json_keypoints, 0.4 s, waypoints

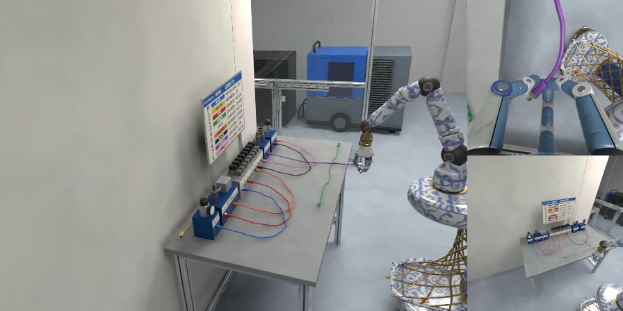R 452 -64 907, 0 0 -100, -98 18 0, 7, tips 0 -17 147, 8 7 145, -2 7 142. Base. Camera 384 1801 1928, 36 -82 -45, -93 -37 -7
{"arm": {"points": [452.5, -64.5, 1027.2, 465.3, -66.4, 907.1, 438.8, -61.4, 907.2], "thumb": [0.0, -16.8, 146.6], "index": [8.4, 6.8, 145.2], "middle": [-2.1, 6.6, 141.7]}, "base": [0.0, 0.0, 0.000]}

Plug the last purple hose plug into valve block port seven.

{"arm": {"points": [452.4, -64.6, 1062.9, 477.3, -68.8, 942.8, 426.6, -59.3, 943.1], "thumb": [0.0, 15.3, 125.0], "index": [-25.9, -14.5, 112.4], "middle": [22.7, -13.5, 115.8]}, "base": [-0.2, 0.0, 0.000]}
